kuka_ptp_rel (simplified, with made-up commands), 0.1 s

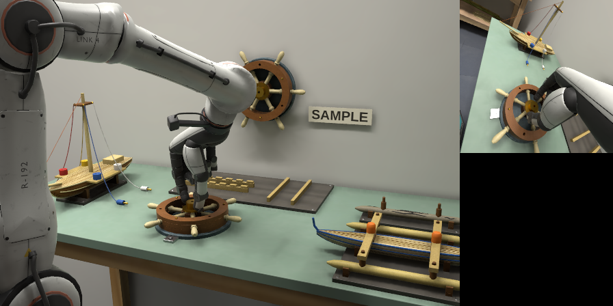R joints 18 -1 113 20 74 -112, 528 -11 58, 0 1 -100, 57 82 1, 21, tips 22 37 176, 22 97 178, 9 62 106, -14 57 94, -30 56 85. Torso joints 253. Base. Camera -350 -477 436, 89 38 -27, 38 -92 -3

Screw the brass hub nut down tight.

PTP_REL {A1 0.10, A2 -0.04, A3 0.13, A4 0.03, A5 -0.01, A6 -0.14}
GRIP(14.3)
SET_index({index_x 0.0, index_y -1.0, index_z 0.0})
